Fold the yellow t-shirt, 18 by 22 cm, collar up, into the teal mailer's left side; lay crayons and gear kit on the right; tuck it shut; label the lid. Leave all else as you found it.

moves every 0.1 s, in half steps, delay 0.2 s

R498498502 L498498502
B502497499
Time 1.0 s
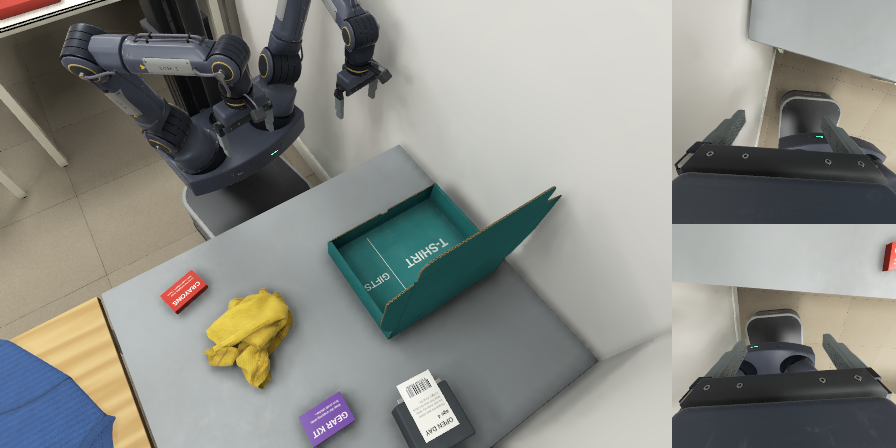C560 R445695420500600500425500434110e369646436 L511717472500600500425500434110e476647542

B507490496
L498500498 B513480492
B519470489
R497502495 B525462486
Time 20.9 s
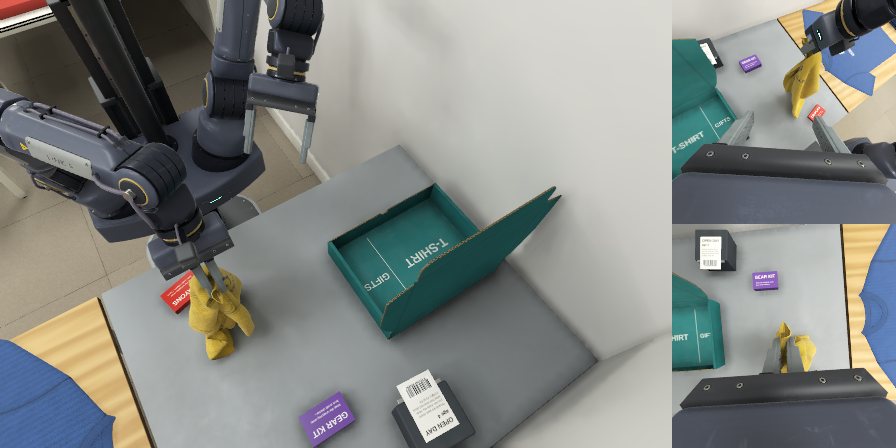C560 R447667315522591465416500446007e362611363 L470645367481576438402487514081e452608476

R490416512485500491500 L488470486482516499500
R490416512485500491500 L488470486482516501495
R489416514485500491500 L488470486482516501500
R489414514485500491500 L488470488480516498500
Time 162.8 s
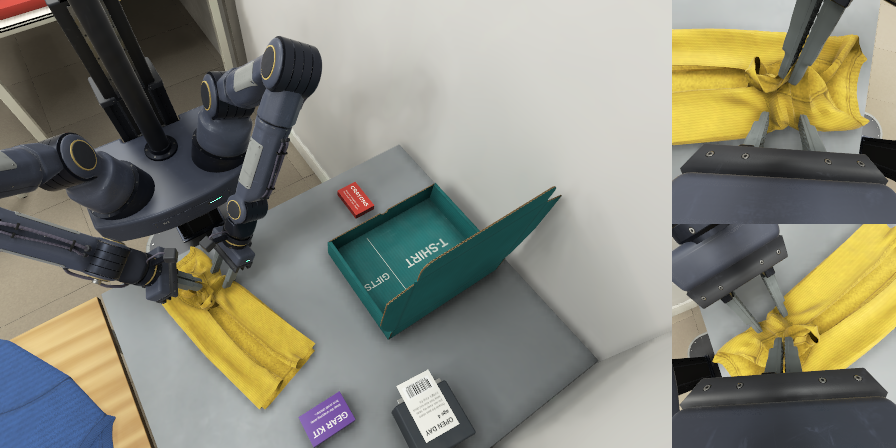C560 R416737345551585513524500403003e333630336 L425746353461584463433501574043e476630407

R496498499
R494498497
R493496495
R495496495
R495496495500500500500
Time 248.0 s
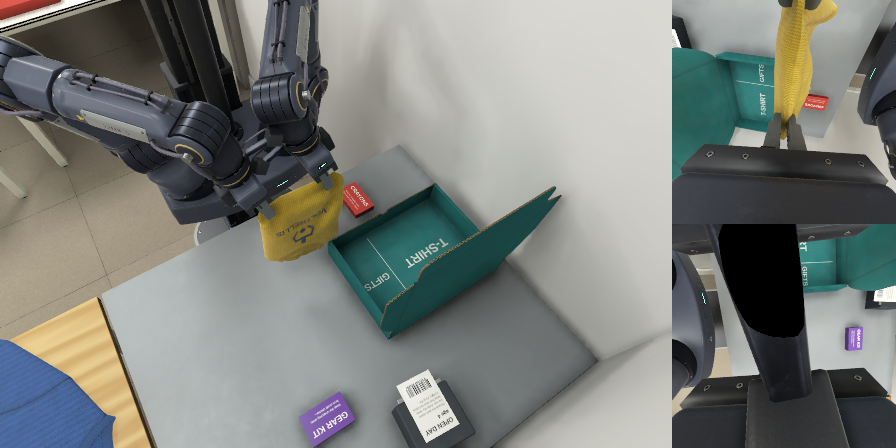C560 R466673356530595502553485416007e375610377 L494673373530595502447515584009e478603449

R565498514493502495500 L565498514493500495500
R565498514493500495500 L565498514491500494500
R563500513491500494500 L565498514491502494500
R565498514491500494500 L565498514493500495500
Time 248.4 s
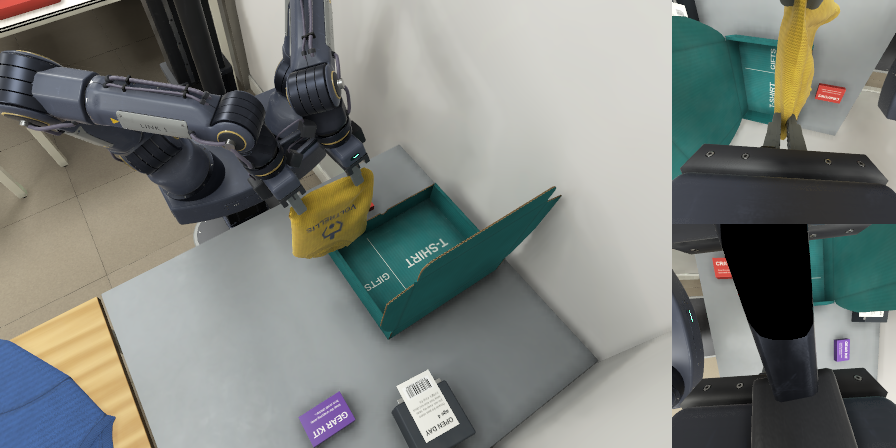C560 R482673359533594496552479417007e385612371 L509673376533594496448521583009e484603455

R565498512491500494500 L565498514493500495500
R563498511491500494500 L565498512491500494500
R568498508491500494500 L570498508491500494500
R573500503491500492500 L572498505491500492500
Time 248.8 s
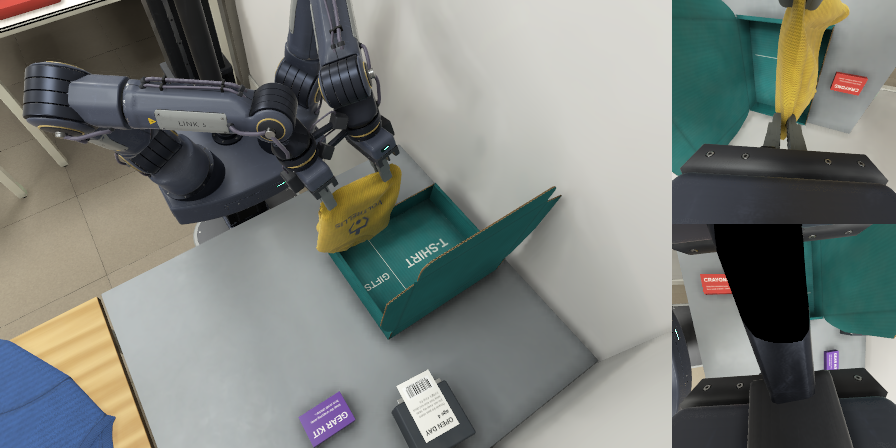C560 R496673361536593490551472419007e396614368 L523673378536593491449528581008e489603460

R573500501489500492500 L573498501489500492500
R571498500489500492500 L571498500489500492500
R573498501489500492500 L573500501489500494497
R573500499489500494500 L573500499489500494500
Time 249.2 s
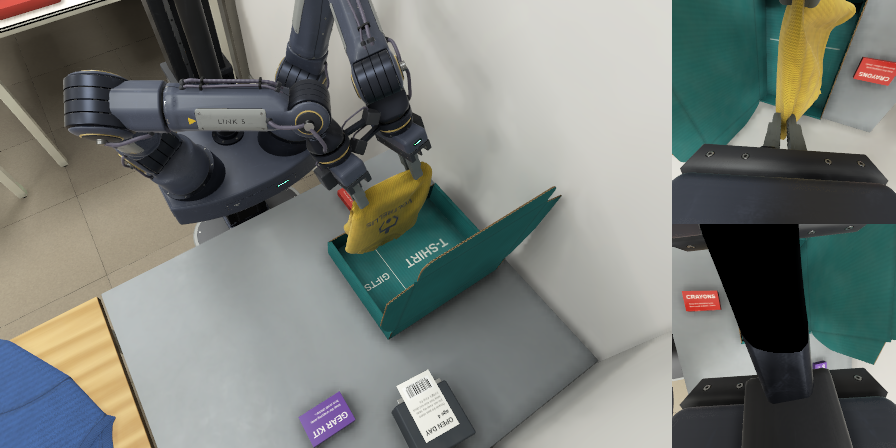C560 R511673362540590484550464421007e409617368 L539673379540590484451536579008e492604462

R573500501489500494500 L573498501489500492500e503502484
R569500500491500492500 L569498500491500492500e503502482
R556500492491500492500 L557500490491500494500
R544504479489500492500 L548504482491500494500
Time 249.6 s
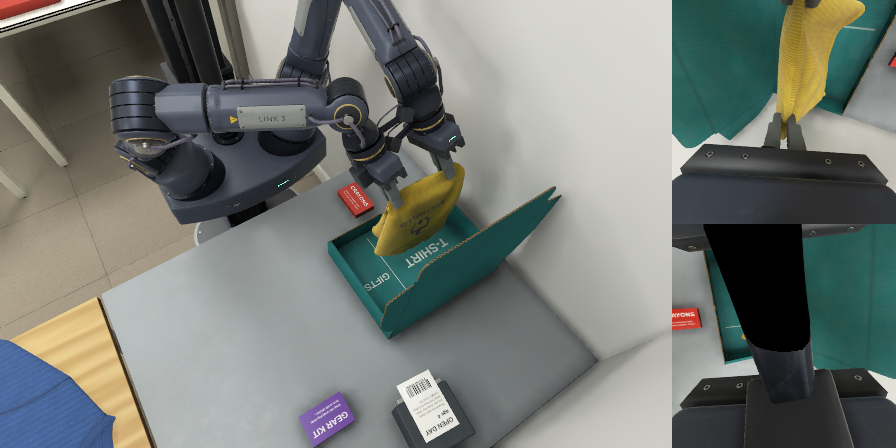C560 R528673362544587477548456424007e424621370 L555673379545587477452544576008e494604460

R539506476489500492500 L537506476491500492500
R537504476491500494500 L537504476489500492500
R538504478491500494500 L539504476489500494500
R538506478491500492500 L538506478491500494500
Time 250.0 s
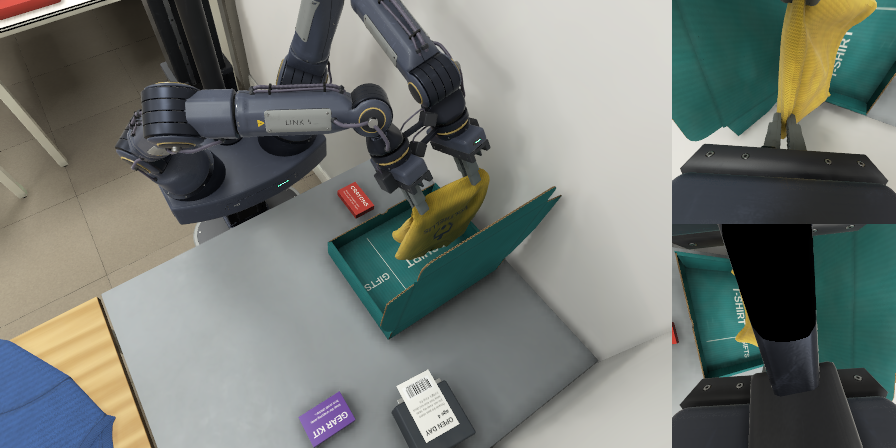C560 R539674358548583472545449427007e432626372 L567674375548583472454551573008e496605455

R529510477491500494500 L529510477493500495500
R519512475493500495500 L519512475493500495500
R516514477495500495500 L515514474493502495500
R515514474495502495500e514522488 L514514476495500495500
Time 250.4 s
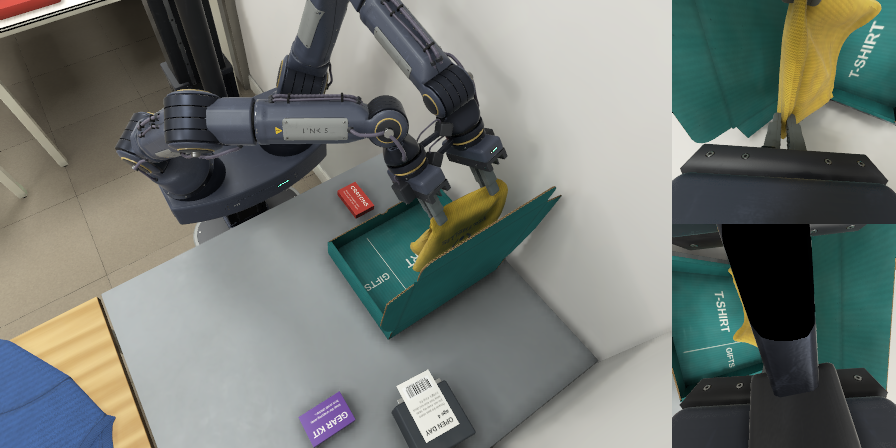C560 R548676353551579466544442431007e439630373 L575676370551579467456557569008e498607449

R515516474494500497500e514522488 L514514476494500497500
R512514476494500497500 L514514478494500497500
R508508487 L508508487
R500500498498500498500
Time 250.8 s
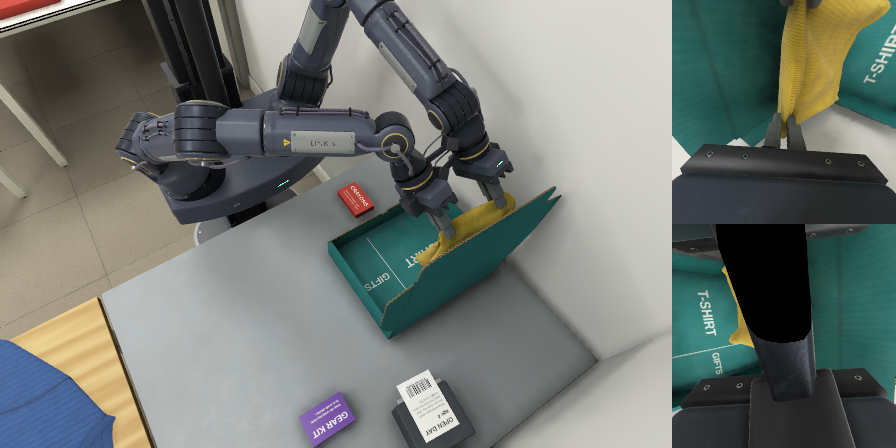C560 R552680348553576464542439433007e442634371 L579680365553576463458561567008e500609443

hold
hold
hold
hold
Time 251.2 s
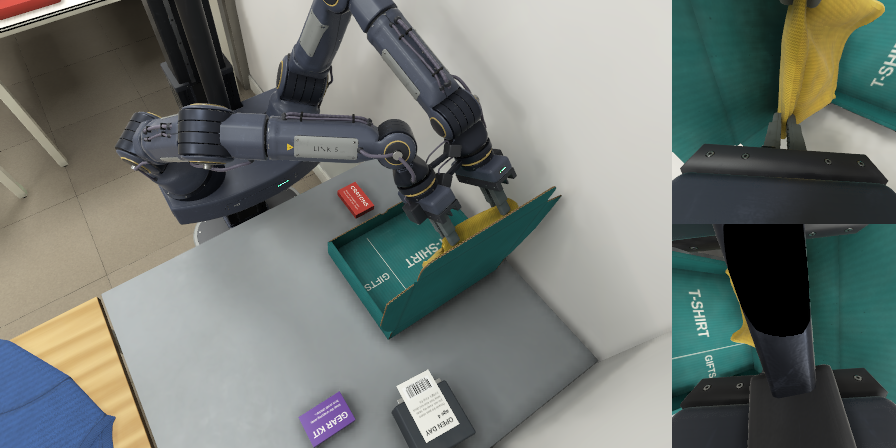C560 R553681346554575462541437434007e443635371 L580681363554575462459563566008e501610441

R496498499 L496496499
hold
L496496499
hold
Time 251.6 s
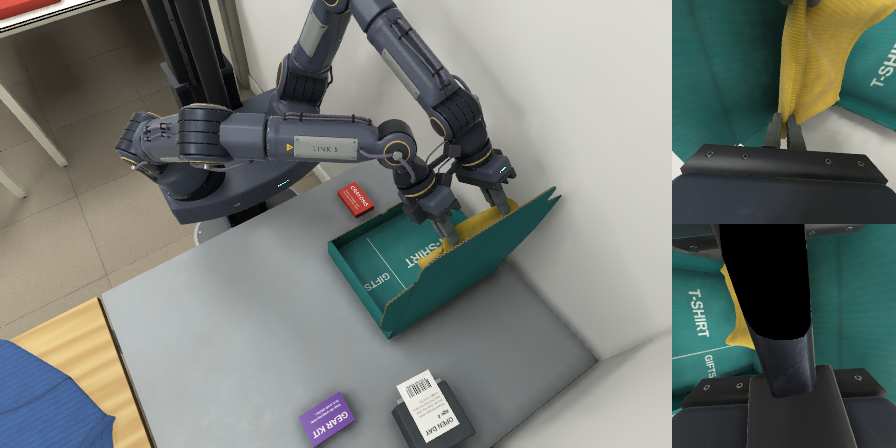C560 R553681346554575462541437434007e443635371 L580681363554575462459563566008e501610441

hold
hold
hold
hold
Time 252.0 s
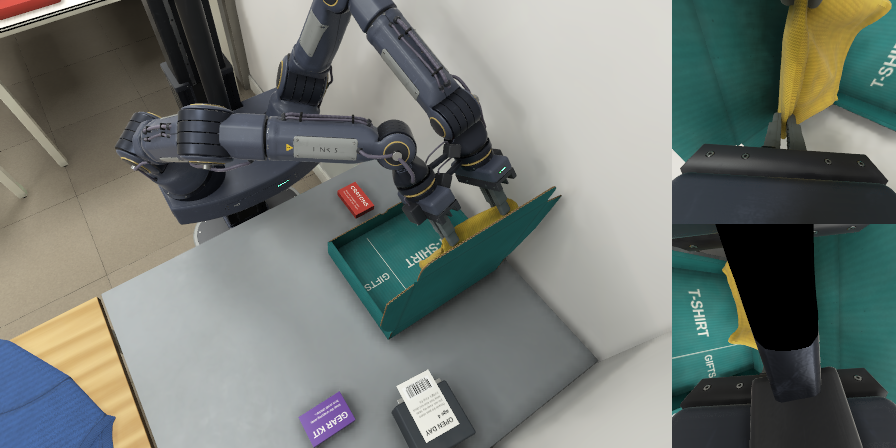C560 R553681346554575462541437434007e442635371 L580681363554575462459563566008e501609441

hold
hold
hold
hold
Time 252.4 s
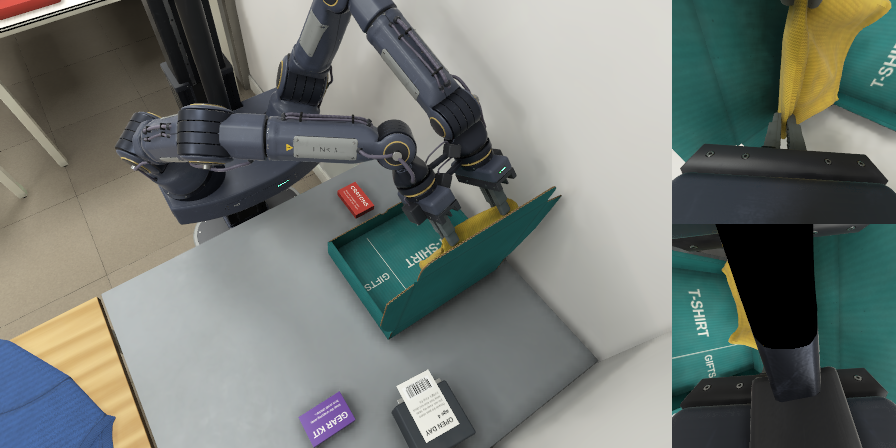C560 R553681346554575462541437434007e442635371 L580681363554575462459563566008e501609441

hold
hold
hold
hold
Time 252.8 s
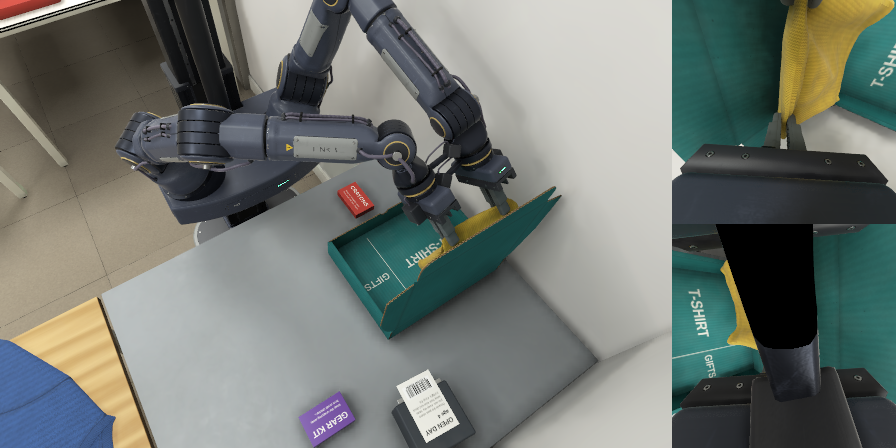C560 R553681346554575462541437434007e442635371 L580681363554575462459563566008e501609441

hold
hold
hold
hold
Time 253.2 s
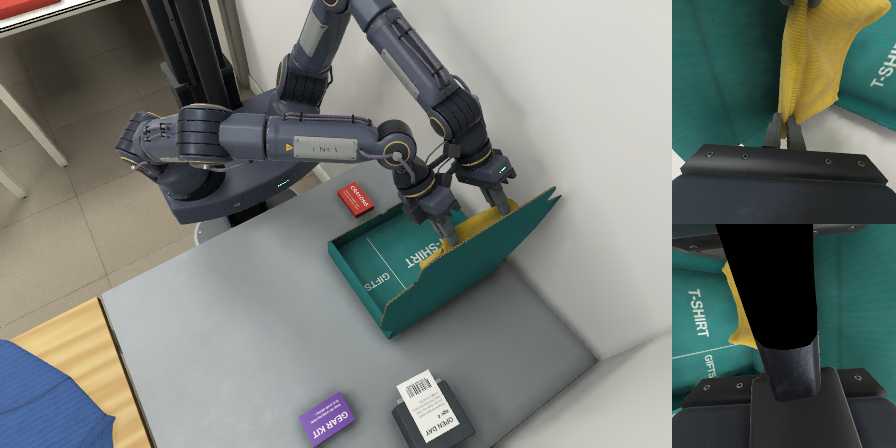C560 R553681346554575462541437434007e442635371 L580681363554575462459563566008e501609441

hold
R499506496494500497500 L501506496494500497500
R502514490489500494500 L504514491489500492500
R506518489487500492500 L506518489487500492500
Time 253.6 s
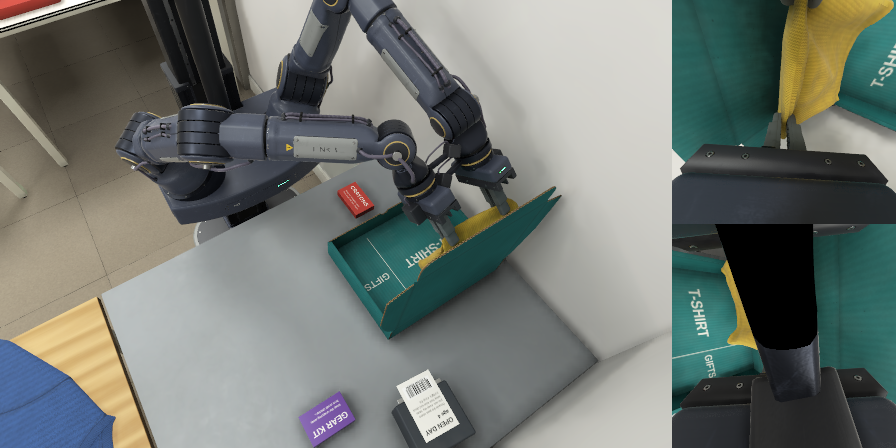C560 R553681346554575462541437434007e442635371 L580681363554575462459563566008e501609441

R506516489487500492500 L504516489487500492500
R504516491489500492500 L506516491487500492500
R504516491489500492500 L504516491487500492500
R504516491489500494500 L501518492489500494500
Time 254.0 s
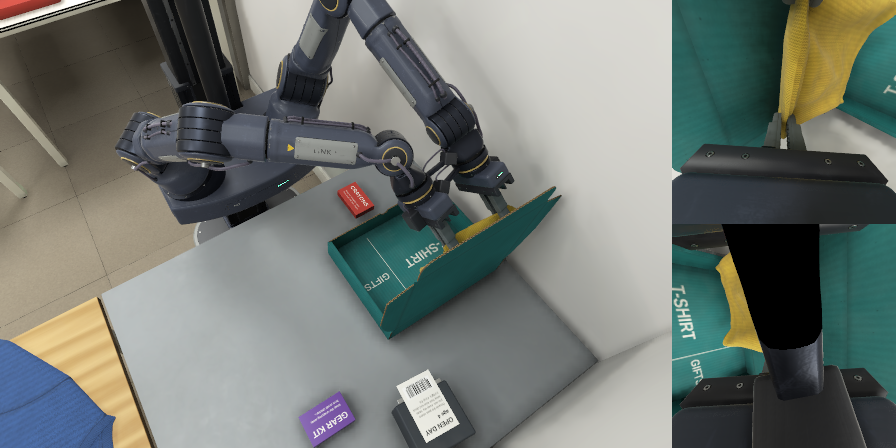C560 R554685343558569456538430440007e443634371 L582685360558569457462570561008e500610438

R501520494489500494500 L501518492491500494500
R501520494489500494500 L501520494491500494500
R501520494491500494500 L501520494491500492500
R501520494491500494500 L501518494491500492500
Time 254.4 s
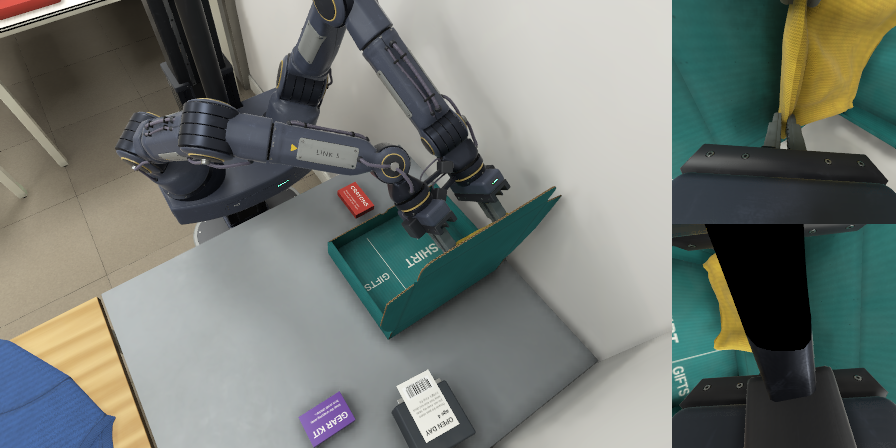C560 R556689341561562451534424445007e444634373 L583689358561562451466576555008e499612433

R501518494491500494500 L501516494491500494500
R498510498 L500510498494500497500
R498502502498500498500
hold
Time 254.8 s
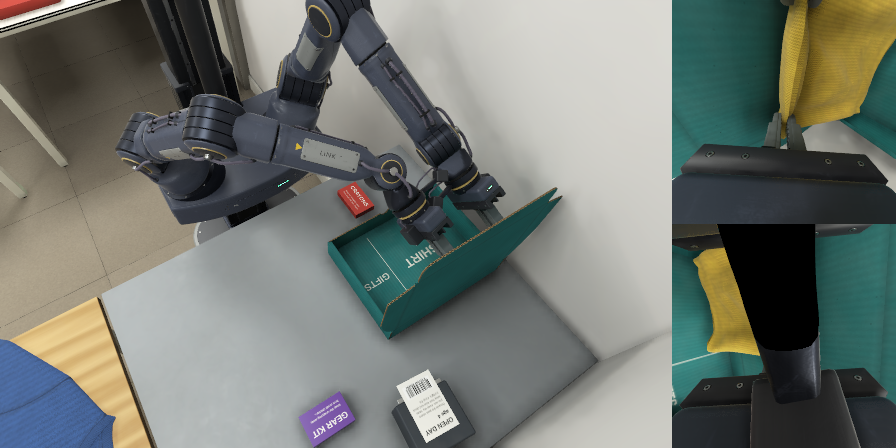C560 R557694340563556447531419451007e445635375 L584694357564556447469581549008e496614427

hold
hold
hold
hold
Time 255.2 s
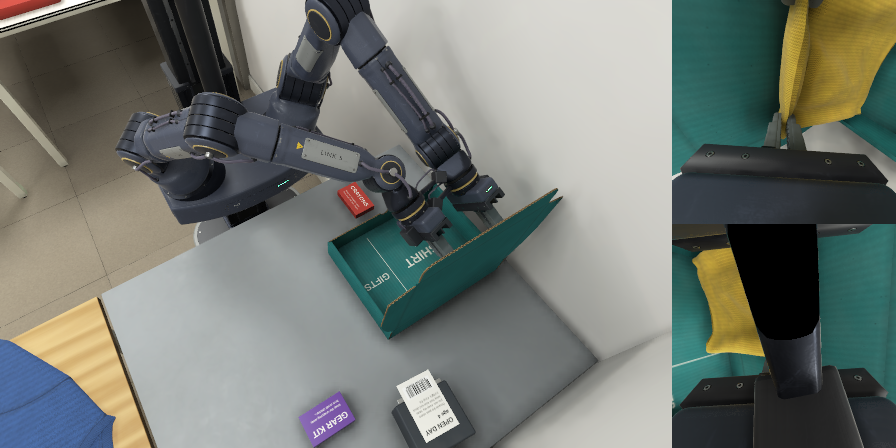C560 R557695340564555447531418451007e446634375 L584694357564556447470582549008e496614426

hold
hold
hold
hold
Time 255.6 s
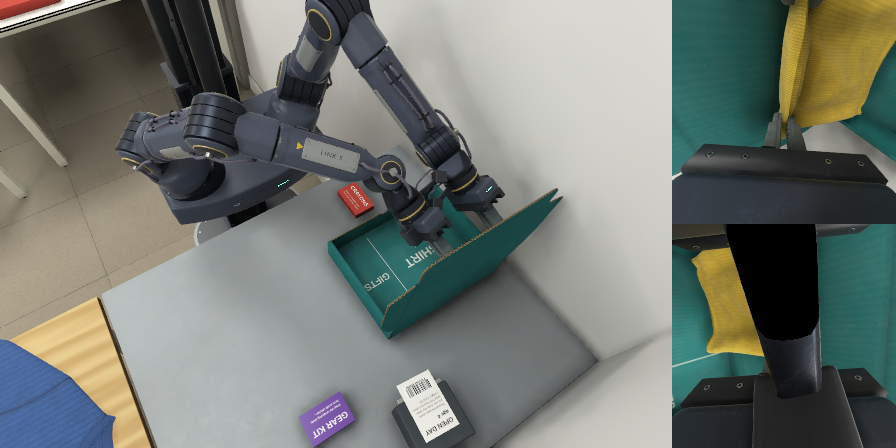C560 R557695340564556447531418451007e446634375 L584694357564556447470582549008e496614426

hold
R490508508502500500500 L490508510500500500500
R484518520 L484520520502500502500
R484524523504500503500 L484526522504500503500
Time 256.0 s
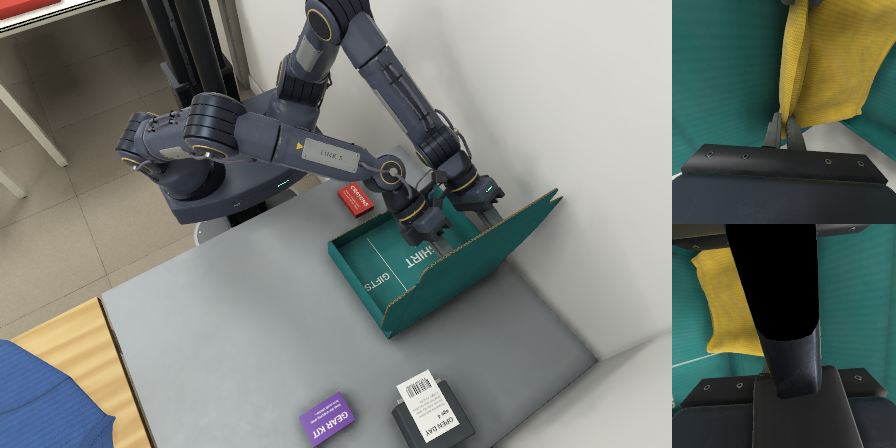C560 R557695340564556447531418451007e446634375 L584695357564556447470582549008e496614426

R486526522504500503500 L486524520504500501500
R486528520504500503500 L486526520504500501500
R486526520504500503500 L486526520504500503500
R486524520504500503500 L484524520504500503500
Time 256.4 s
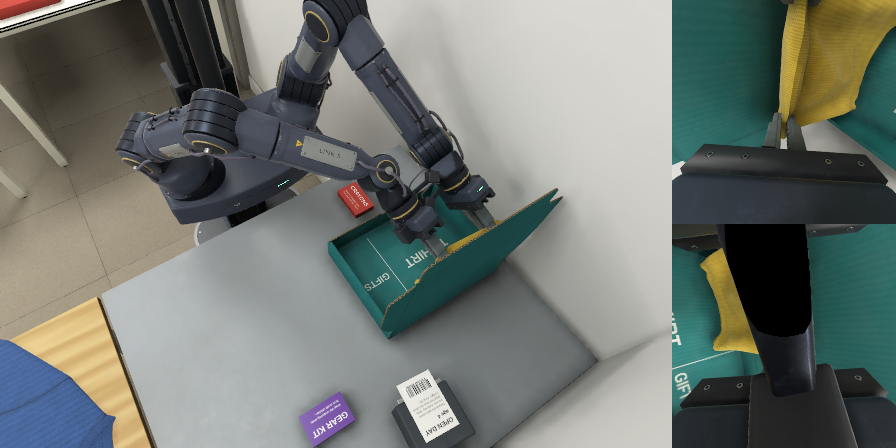C560 R554701344563558448532420449007e445633377 L581700361563558448468580551008e495615425

R487520518504500503500 L485520518504500503500
R485518518504500503500 L487518518504500503500
R484520520504500503500 L486518520504500503500
R483522525506500503500 L483522525506500503500
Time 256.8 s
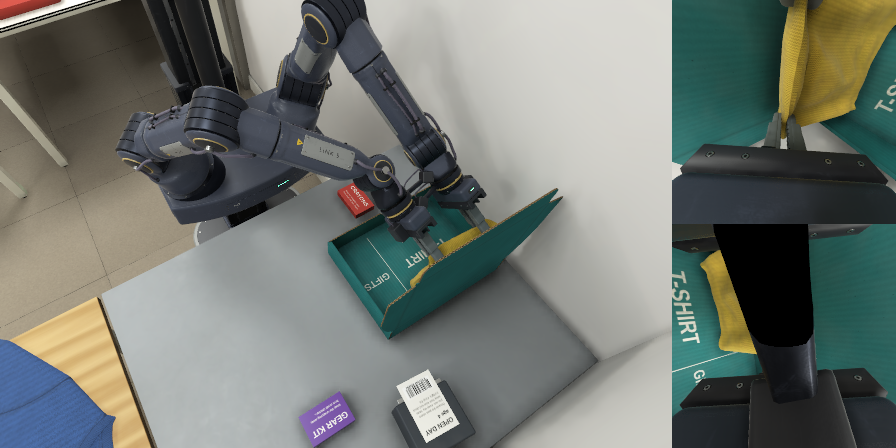C560 R551706348562561450534422447007e446633378 L579706365562561450466578553008e495615424

R481524529506500503500e498500498 L479524529508500503500
R478526533506500503500 L478526533508500503500
R476528532508500503500 L478528533506500503500
R478526533508500503500 L478528533506500503500
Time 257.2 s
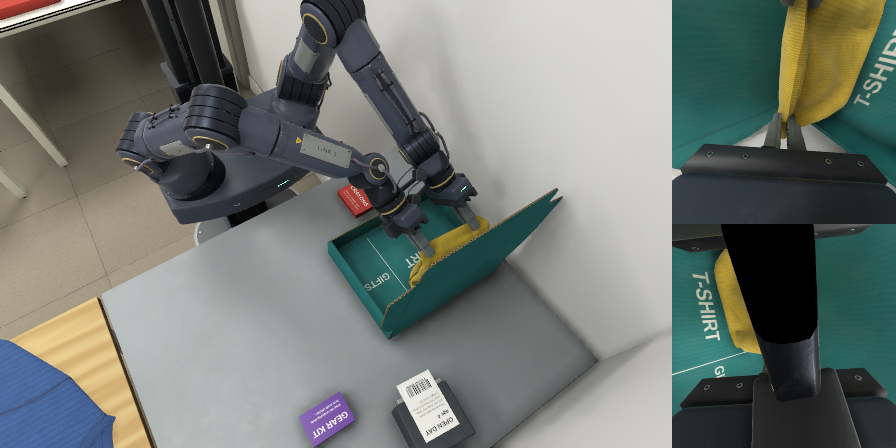C560 R548711354560564453536425444007e446633378 L575711371560565453464574557008e494615424

R480524531506500503500 L479524529506500503500
R486516520504500503500 L486514520504500503500
hold
hold
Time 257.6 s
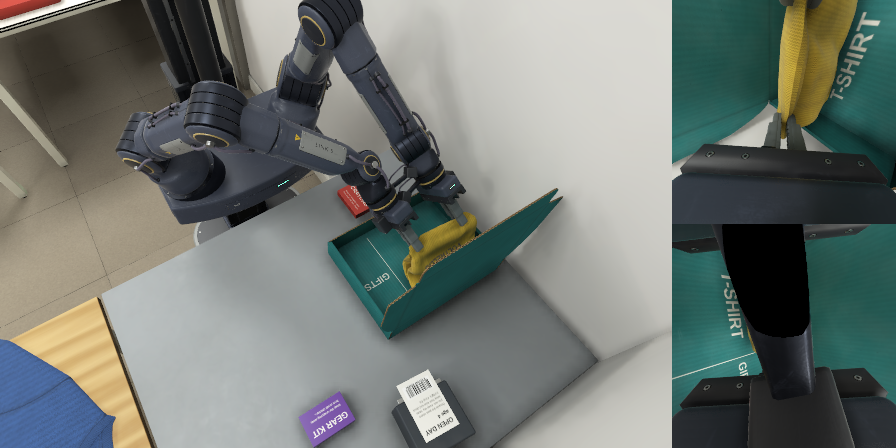C560 R544717361558568456537429440007e446632379 L571717378558568456463571560008e493615424

hold
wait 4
R495498503 L495498503
R489496514502500500500 L489498514504500501500
R481496527506500503500 L481496527506500503500
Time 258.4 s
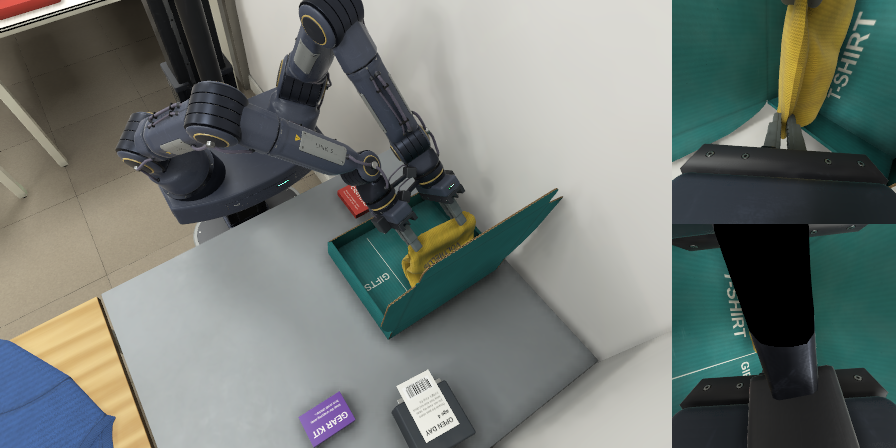C560 R543718361558568456538429440007e446632379 L571717378558568456463571560008e494615424

R478496535507500505500 L478496533507500505500
R478496535507500505500 L478496533508500503500
R478498533506500503500 L478498533508500503500
R478498531506500503500 L478498533506500503500
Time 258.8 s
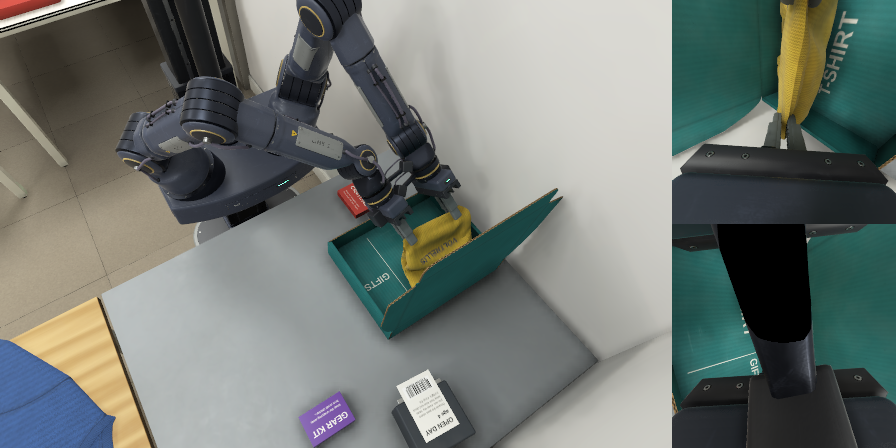C560 R541717365557571458539432438007e444630380 L568717382557571458461568562008e493612428

R481508529507500505500 L481506527507500505500
R484516523509500506500 L484516523507500505500
R484522520509500506500 L486522522507500505500
R484522522508500503500 L484522522509500504500
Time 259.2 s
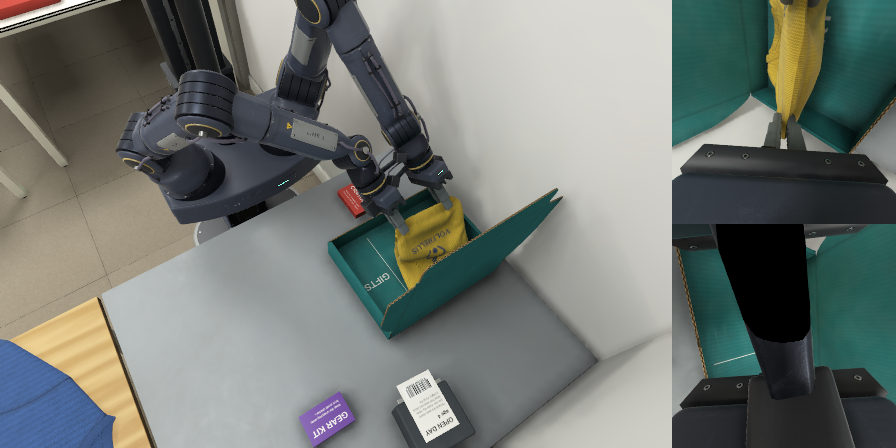C560 R536718372554575462541436435007e442628381 L564718389554575462459563566008e491610432

R484522523508500503500 L484520522509500504500
R486522522509500506500 L484520522507500505500
R489524516509500506500 L489524518507500505500
R490526512507500505500 L492526513509500506500
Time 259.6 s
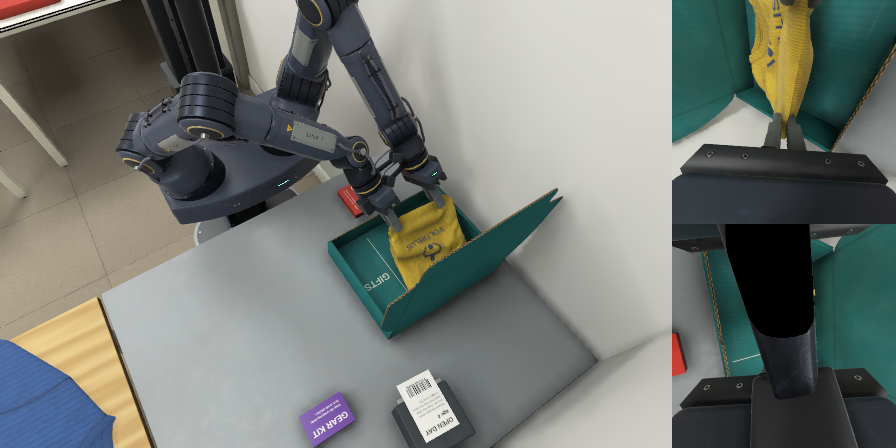C560 R533723377552579466543442431007e443629381 L561723394552579466457558569008e492611431

R490526508508500503500 L492526509509500506500
R492526509508500503500 L492526511507500505500
R492526511507500505500 L490526510508500503500
R492524511507500505500 L492524511508500503500
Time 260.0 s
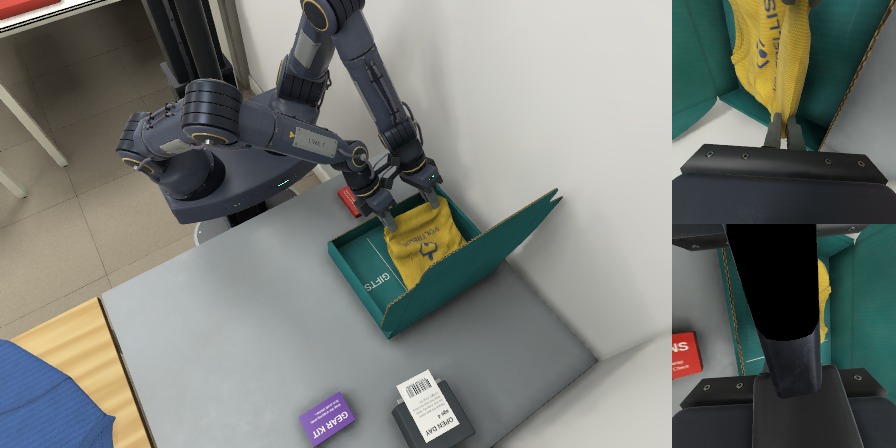C560 R532729380549583471545448428007e445631379 L559729397548583471455552573008e495612429

R493514505506500503500 L493514505
hold
R498498502
hold
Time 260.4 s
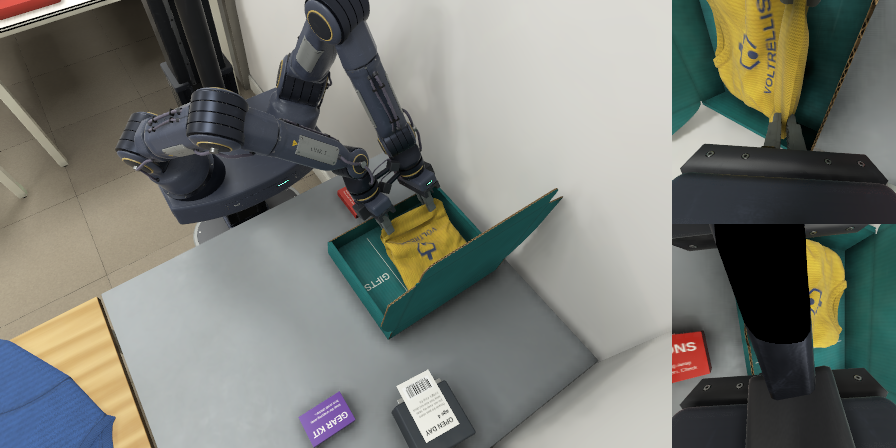C560 R531734381546585475547453425007e446634377 L558734398546585475453547575008e496615426

hold
hold
R498508502506500503500 L500508502507500505500
R497518504513500508500 L499518504515500509500
R499522504517500509500 L499520504517500509500
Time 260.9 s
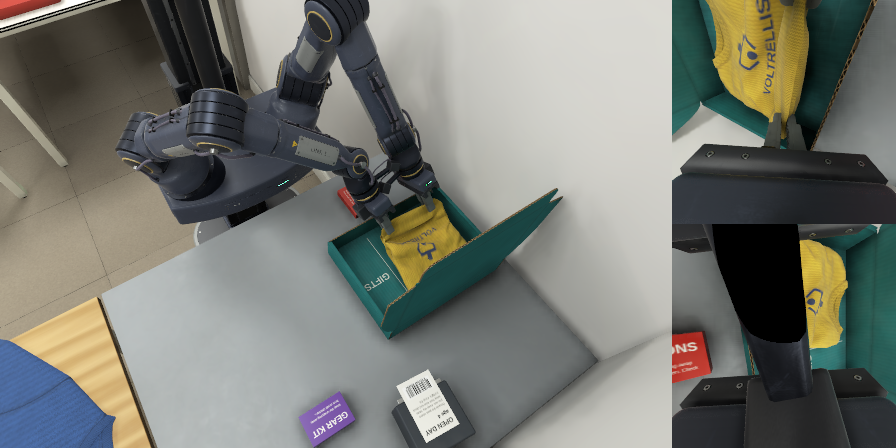C560 R531734382545586476547454425007e446634377 L558734398546585475453547575008e496615426

R497522504517500509500 L497520504515500509500
R497516504513500506500 L497516504513500508500
R500512502509500506500 L498512502509500506500
R500512502507500505500 L500510502507500505500
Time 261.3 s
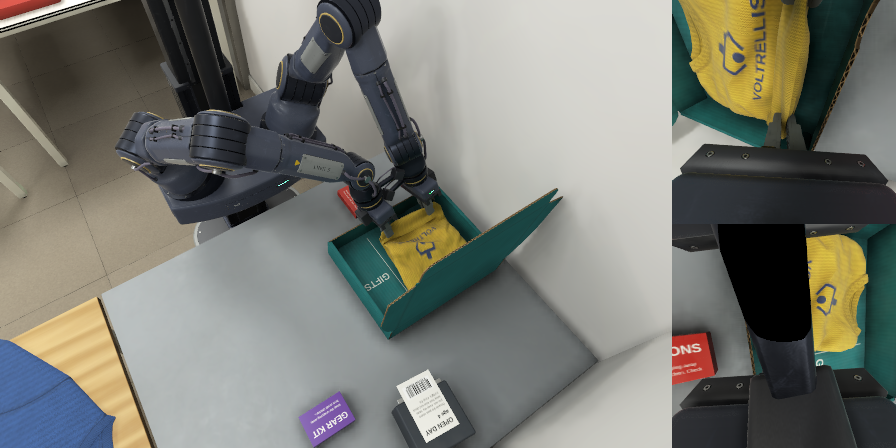C560 R531739382539591486550466420007e447639371 L558739399540591486450534580008e501616426

R498512500507500505500 L498512502507500505500
R498512500508500503500 L498512500507500505500
R498510500508500503500 L498510500508500503500
R498506500506500503500 L498506502506500503500
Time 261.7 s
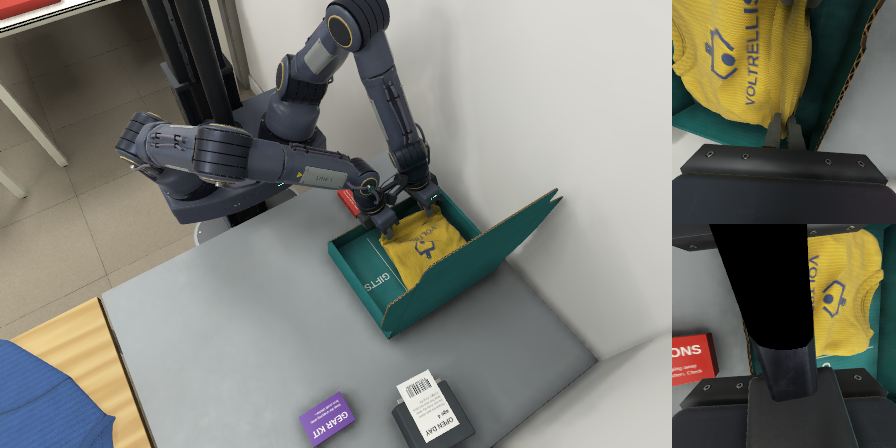C560 R531742382536593491551473418007e448643368 L558742399536593491449528581007e505618426

hold
hold
hold
R498502500
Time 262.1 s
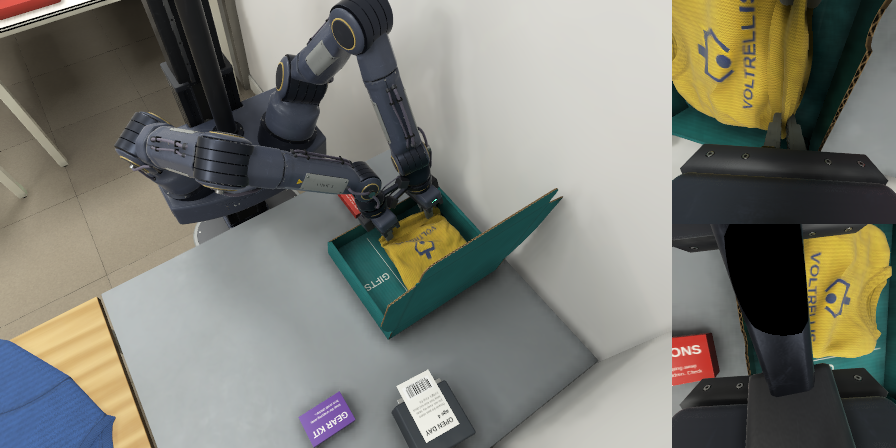C560 R531743382534594494551476418007e448646365 L558743399534594494449524582007e507619425

R498502500500500500505 L500500500500500500505
hold
R498502498502500500509 L498498500502500500509
R500502498502500502500 L498498498504500501500
R500500498502500502511 L500500498504500501509
L500500500
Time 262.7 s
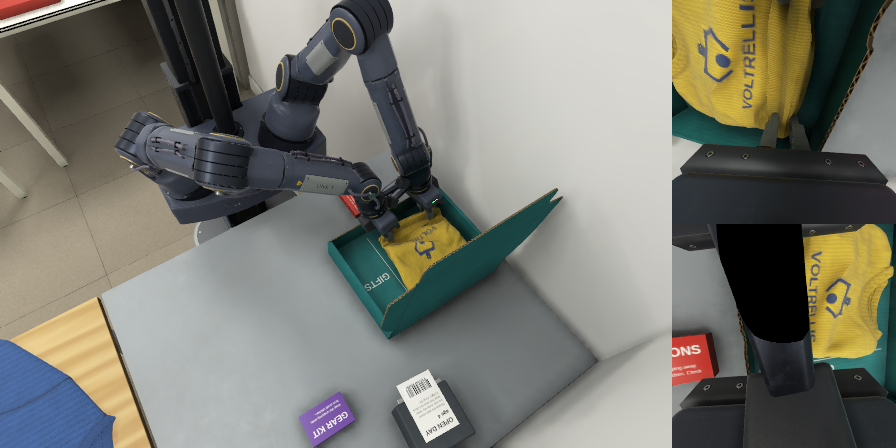C560 R531743382534594495551477417016e447646365 L558743399534594494449523582017e507619425

R498498498502500500500 L500498498502500502500
R498498500502500500500
hold
hold
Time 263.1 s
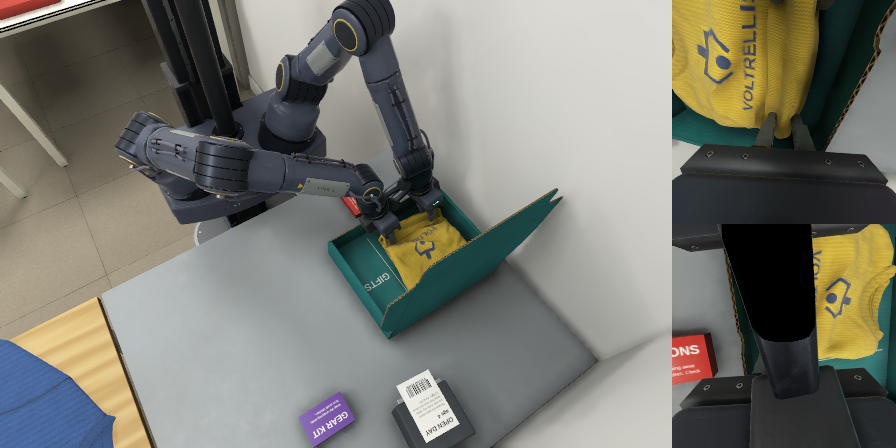C560 R531743381533594496552479417024e448647364 L559743399532595496448521583024e508620425

R498498500500500500500
hold
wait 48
R498488502504500503500 L498486502504500501503e494496501
R495476503508500503503 L495476503508500503500e492492511
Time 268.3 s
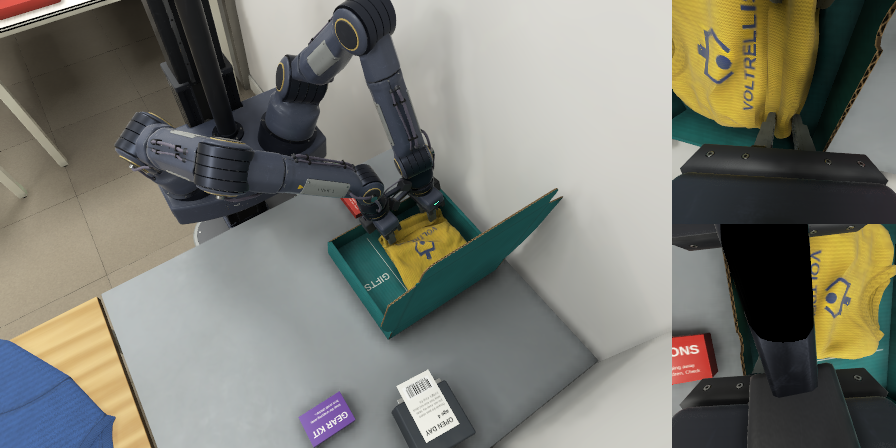C560 R531743382533594497552479417024e448648364 L559743399532595496448521583024e508620425

R495472503508500503500 L495472503508500503500
R495472503507500505504 L496470501507500505504
R497470504507500505500 L496470501507500505500
R498472500509500504495 L498474502509500504495
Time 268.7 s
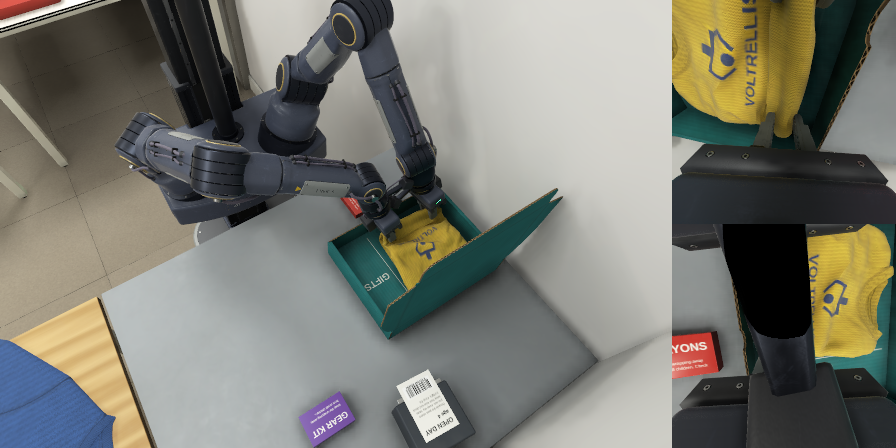C560 R531739382531595500552484416024e446648362 L559739399531595500448516584027e507618427

R506480487513500504500 L506480487511500506500
R517486473515500507490 L514486470515500509490
R524490466517500507500 L519488463517500509500
R522490467517500505492 L517490464515500509497
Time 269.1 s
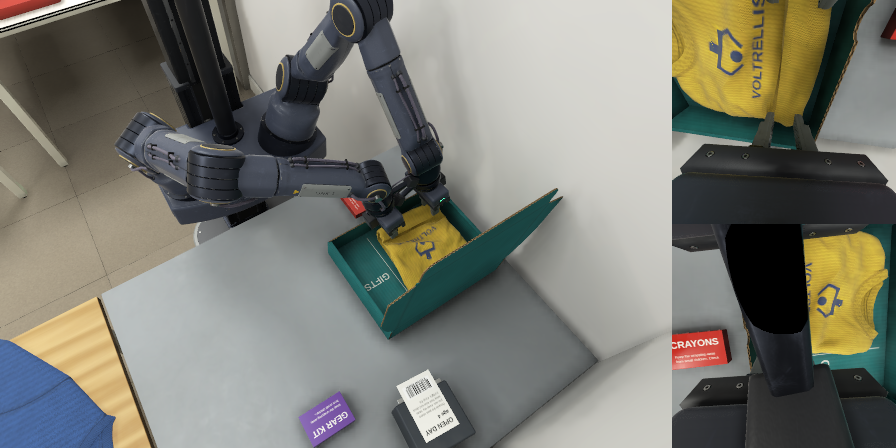C560 R532734381527596508553492415028e445649360 L559734398526596507447509585028e508617430

R517498473515500505500 L512496470511500508500
R514506478511500504500 L510506475509500506500
R512510480509500504500 L510510479509500506500
R512510478509500504500 L510510477509500506500
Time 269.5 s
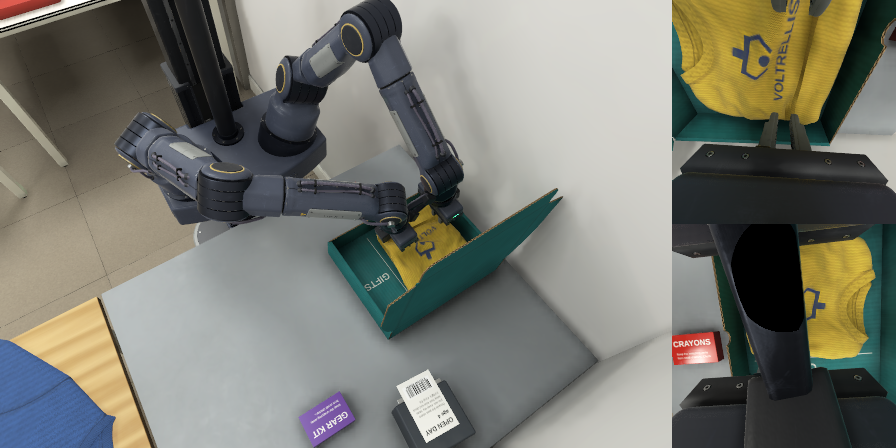C560 R537732374522596520553505415016e448658357 L563732390520597517447495585017e512623423

R512510478509500504500 L510510477509500506500
R511510482509500504497 L510510479509500506497
R506514491 L506512489
R500516498502500500500 L501516496502500500500
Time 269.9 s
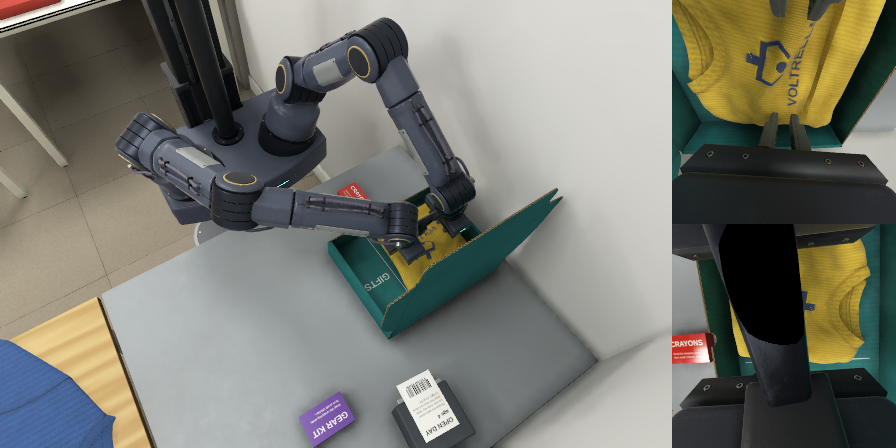C560 R540735369519594527553513416016e451666358 L566735385515596524448487584017e515630417

R498516500 L498516500
R498518500 L498516500
R498518502502500500500 L498518502502500500500
R498516502 L498516502
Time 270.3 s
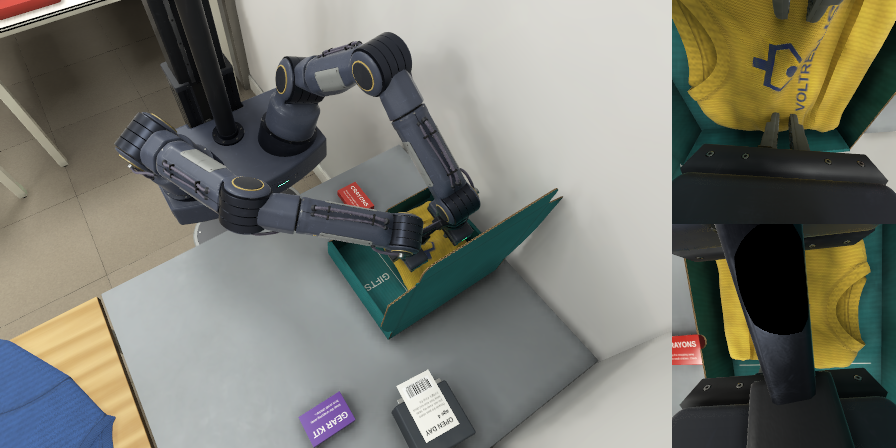C560 R541738368518594530552516416013e453670359 L567738384514595527448484584014e517634414

R498512500 L498512502
R498510502 L498510502
R498510502 L498510502
R496508501 L498508500
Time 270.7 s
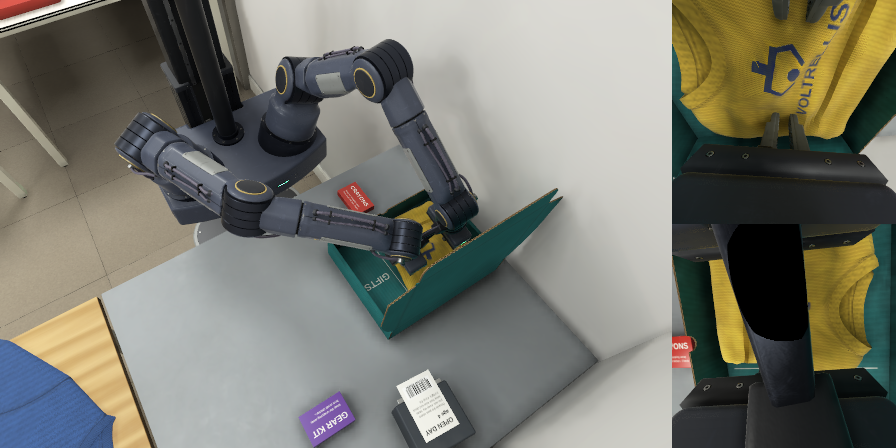C560 R541742368518594531552517417013e454673359 L567742384513595528448483584014e518636412

R496504499
R498504502
R498504502
hold
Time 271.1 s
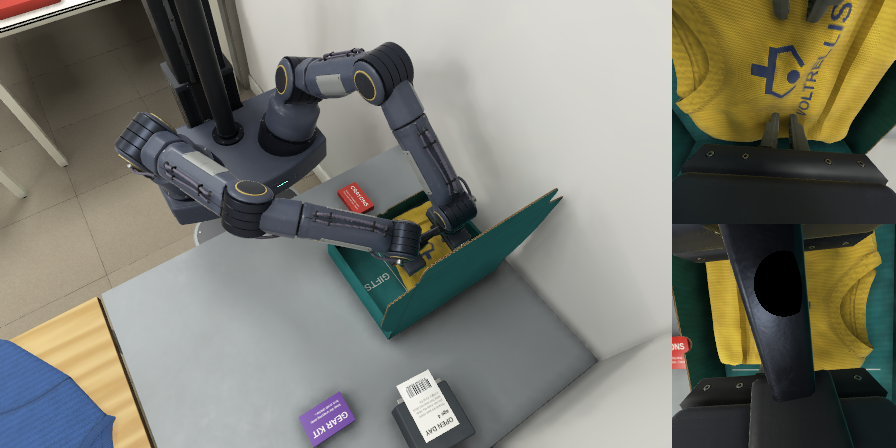C560 R541744368518594530552517417013e454673359 L567744384513595528448483584014e518637412

R498502502500500502508 L498502502500500500508
R495502503 L497500504
R493502507500500500516 L495500507500500500516
R492502509 L492500509
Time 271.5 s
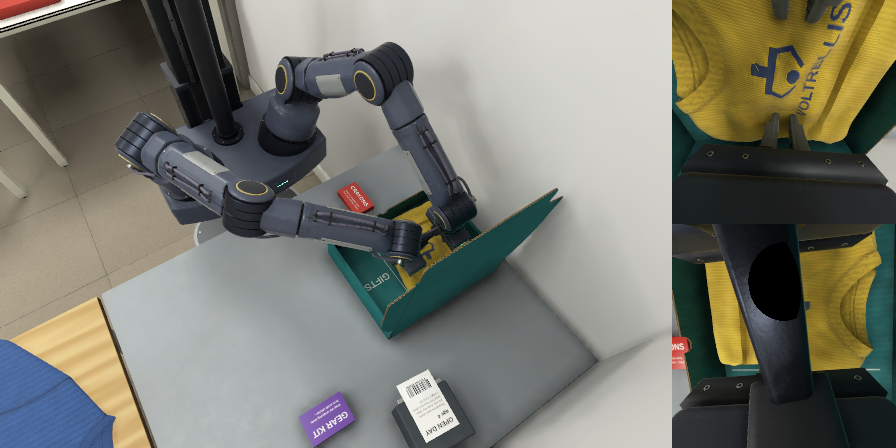C560 R541744368517594530552517417013e454673359 L567744384513595528448483584014e518637412

R492502509500500500516 L495500507500500500510
R493502507 L495500507
R493504507500500500509 L494500509500500500509
R492504509498500500500e491500492 L492500511498500500500
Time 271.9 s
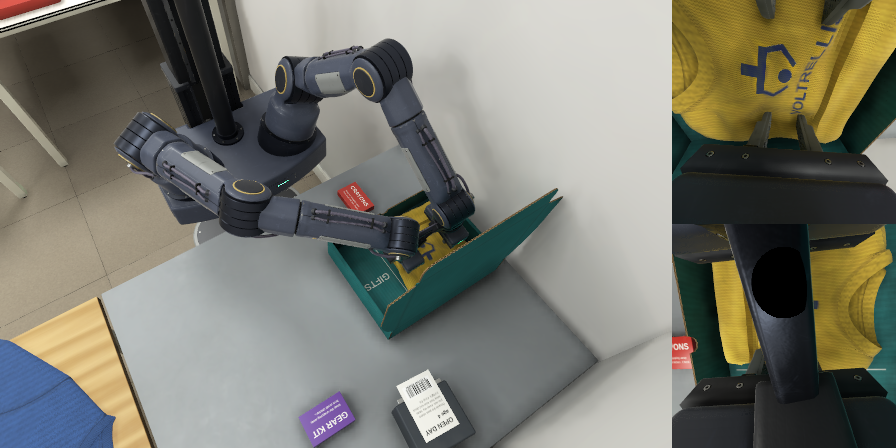C560 R540743369518594530552517417037e453672358 L566743385513595528448483584036e518636412

R493504507496502497509 L492502509494500497509
R492504511496500497500 L492502511494500497500
R492504509494500499508 L492502509496500497509
R490504508496500499500 L492502509498500498500
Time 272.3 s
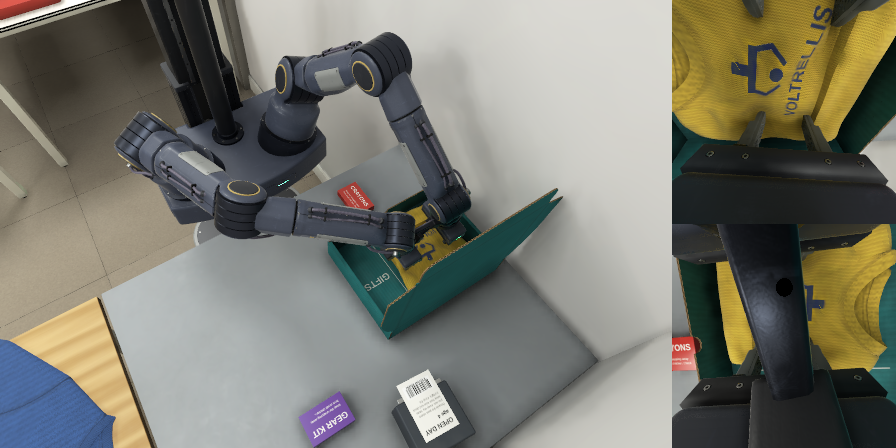C560 R539743371520594528552514416053e452670356 L565743387515596525448486584053e517634414

R492504509498500498509 L494500509496500497508
R492504509498500500500 L494500509
R492504509498500500508 L492502509498500500509
R492504511498500500500 L492502511
